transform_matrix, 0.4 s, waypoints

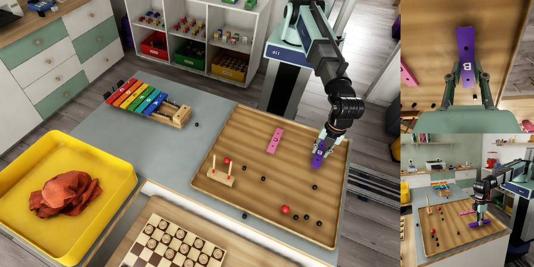R 611 252 39, 0 0 -100, 6 100 0, 29. Camera 1326 92 812, -58 -29 -76, -45 89 0
matrix: -0.998 0.056 0.003 0.611 0.056 0.998 -0.002 0.252 -0.003 -0.002 -1.000 0.039; gripper: 0.029

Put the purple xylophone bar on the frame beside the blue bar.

matrix: -0.848 0.530 0.002 0.622 0.530 0.848 0.002 0.147 -0.001 0.003 -1.000 0.084; gripper: 0.000
